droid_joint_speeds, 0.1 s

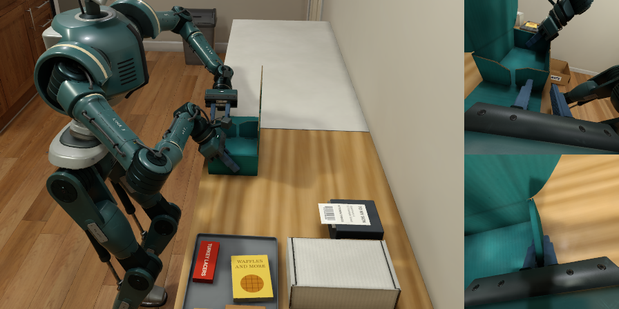R joints 62 34 -92 124 21 -86 88, 432 -75 893, 64 5 -77, 8 -100 0, 9. L joints 43 76 -79 114 -27 37 -108, 342 161 912, 10 -93 -35, -100 -9 -2, 35. Torso joints 420. Base. Camera 607 -1213 1673, -13 83 -54, 99 16 0

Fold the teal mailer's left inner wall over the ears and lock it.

[0.00, 0.00, 0.00, 0.01, 0.00, -0.01, 0.00, 1.00, 0.00, 0.01, 0.00, 0.00, 0.01, 0.00, -0.01, 0.68, 0.000, 0.000, 0.000, 0.00]
